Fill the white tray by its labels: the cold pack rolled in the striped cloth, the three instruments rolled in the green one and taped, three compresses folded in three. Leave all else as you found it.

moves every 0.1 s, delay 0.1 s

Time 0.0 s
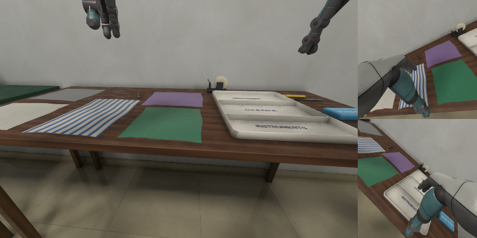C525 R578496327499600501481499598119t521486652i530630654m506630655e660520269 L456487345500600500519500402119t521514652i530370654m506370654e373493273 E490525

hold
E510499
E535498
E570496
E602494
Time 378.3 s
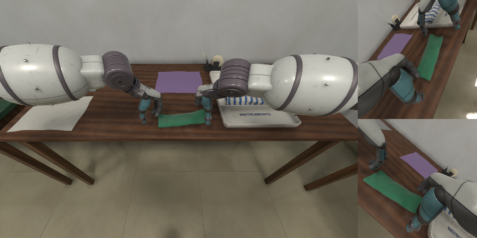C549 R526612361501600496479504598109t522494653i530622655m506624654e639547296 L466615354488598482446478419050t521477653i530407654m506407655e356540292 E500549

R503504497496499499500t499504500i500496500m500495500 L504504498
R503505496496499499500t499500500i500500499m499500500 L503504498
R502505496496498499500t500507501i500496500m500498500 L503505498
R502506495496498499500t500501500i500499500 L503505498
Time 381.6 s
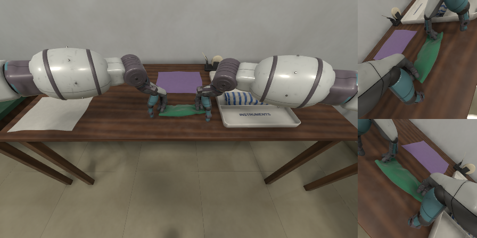C549 R529625372505598480472520594084t521506653i530611655m506610655e633550302 L470626373488597480448476418050t521477653i529407655m506407655e366544303 E500549

R501504517m499504500 L500502521i501496500
R501504517e493497507 L499502521
R501504517 L499502521
R501504518 L500502522e510498508
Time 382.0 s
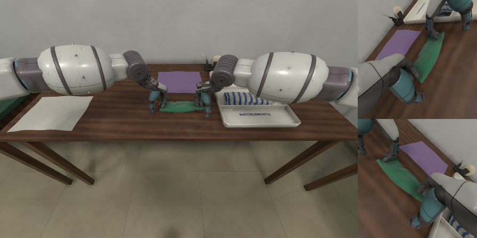C549 R529625379505598480472520594084t521506653i530610655m506610654e631550304 L470626382487597480448476418050t521477653i530406654m506407655e370545306 E500549

R500504517i501501499 L500502522
R501504517 L500502522
R501504516 L500502520
R501504516i500501500m500504501 L499502519i499498501
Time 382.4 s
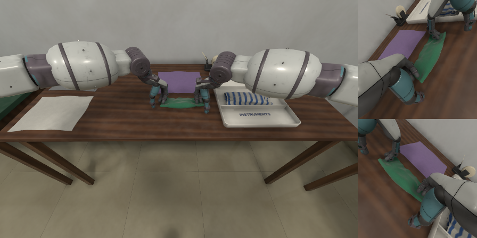C549 R529625386505598480472520594084t521506653i530611654m506610654e628549306 L470626390487597480448476418051t521477653i530406654m506407655e374545309 E500549

R501503513 L499502516
R500503510 L499502513
R500504506 L500502508
R500504503i500499501
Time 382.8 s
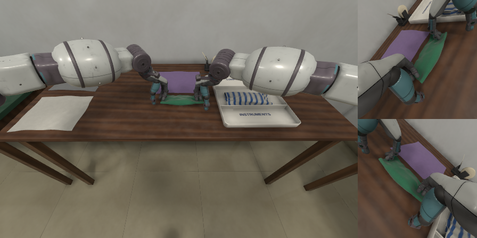C549 R529625390505598480472521594085t521506653i530611654m506610654e626550308 L470626396488597480448476418050t521477653i530407655m506407655e377546311 E500549

hold
L499503501i500498500
Ri499499500
hold
R501502501 L499500501i500497500
R501499501m500504501 L499497501
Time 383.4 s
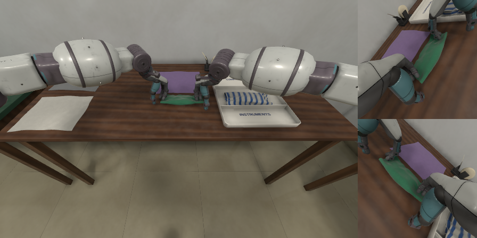C549 R529625391505598480472520594084t521506653i530610655m506610654e625550308 L470626396487597480448477418050t521477653i530407655m506407655e377546312 E500549

R501494501 L499493501
R500490500 L500488500i500501500e499491500
R498487500500498500500m500499500 L502486500i500502500e502490502
R496487502500495500500m500497499 L505487501
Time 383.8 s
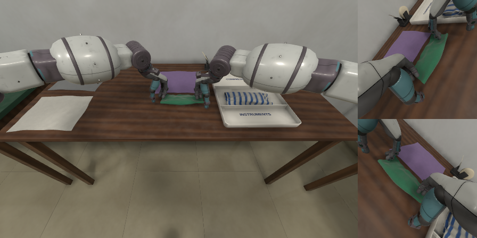C549 R529622390505598480472521594086t521506653i529610655m506614655e626549308 L469622396487597480448476418051t521477653i530405655m506407655e377544311 E500549

R491489506500493500500 L509489502
R486493509500492500500m500498499 L512492504i500501500
R483495510500491500500i501500500m500499500e486496511 L516494505
R482497509500490500500e486495511 L517498505
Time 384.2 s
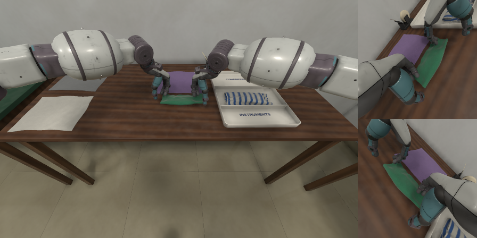C549 R525618393507598480463521590084t521506653i529610655m506611654e623548310 L473618397487597480448476418050t521477653i530406655m506407655e379542313 E500549

R483501508500490500500e486500510 L517501504
R483505508500489500500 L518505503
R487507506500491500500 L515507503
R492510503500494500500 L509511502
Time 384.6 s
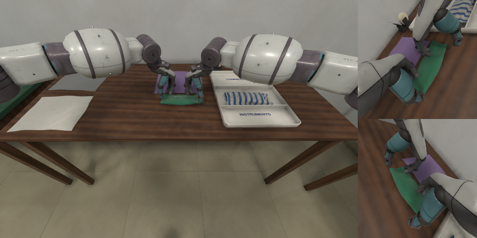C549 R518618397511598481449521584084t521506653i530610655m506611654e617547315 L481619399487597480448476418050t521477653i530407655m506407655e385542316 E500549

R497510501501497500500 L504511500
R499509499 L501510498e500502500
R500506499 L500507498
R500503499
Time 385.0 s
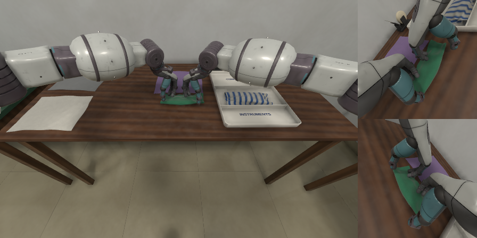C549 R517622397512598483446521582084t521506653i530610655m506611654e615549315 L482623399487597480448476418050t521477653i530407655m506407655e387544317 E500549

hold
R500502500i500501500
hold
R500502500499500500500
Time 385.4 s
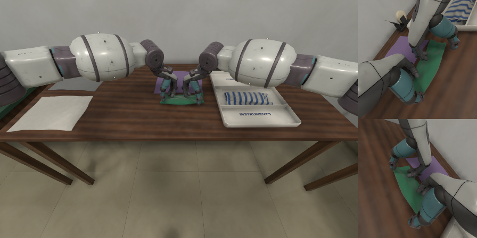C549 R517622397511598483446520582084t521506653i530610655m506611654e615550315 L482623399487597480448476418050t521477653i530407655m506407655e387544317 E500549

hold
Ri500501500 Li501500499
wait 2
Ri500501500 L500501500i500499500
hold
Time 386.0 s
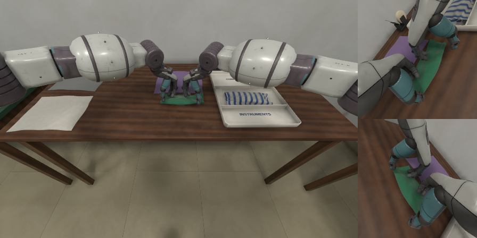C549 R517622397511598483446520582084t521506653i530610655m506611654e615550315 L482623399487597480448476418050t521477653i530407654m506407655e387544317 E500549

R501502499 Li499499501
R501502498 L499501499
R500502496 L499501496
R500502493i500499500 L500501493
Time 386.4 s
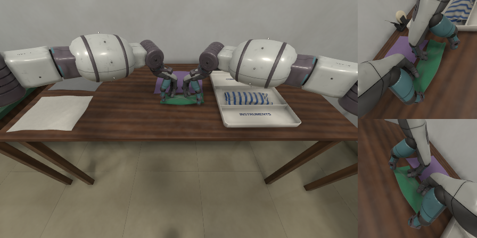C549 R517622396511598483446520582085t521506653i530611655m506611654e615550315 L482623398487597480448476418050t521477653i530407655m506407655e387544317 E500549

R500502491 L500501491
R501502489 L500501490
R501502488i500499500e506497496 L500501489
R500502488e506496496 L500502489i501500500
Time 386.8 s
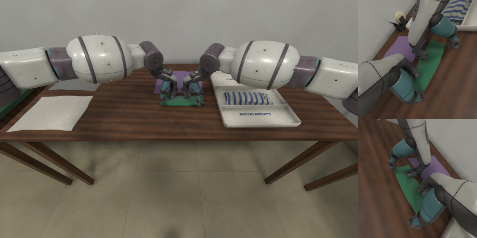C549 R517622393511598483446520582085t521506653i529611654m506611654e617550314 L482623395487597480448477418050t521477653i529406655m506407655e385544316 E500549

R500502488i500499500 L500502488i501501500
R500501488 L499501489
R500501488i501499500 L500501489
R500501489 L500501489
